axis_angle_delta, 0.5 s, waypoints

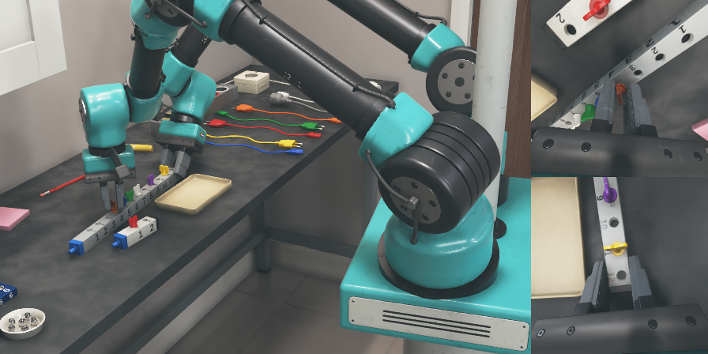R 638 -233 24, 5 62 -78, 100 -9 0, 25. L 661 -7 51, 0 1 -100, 85 53 0, 15. Camera -85 1251 714, 30 -87 -40, -95 -31 -3

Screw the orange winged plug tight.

right position: 0.0 0.0 -0.1; rotation: 0.96 0.22 -0.15 0.3; gripper: 0.0
left position: 0.0 0.0 0.0; rotation: -0.52 -0.61 -0.60 0.8; gripper: 0.0
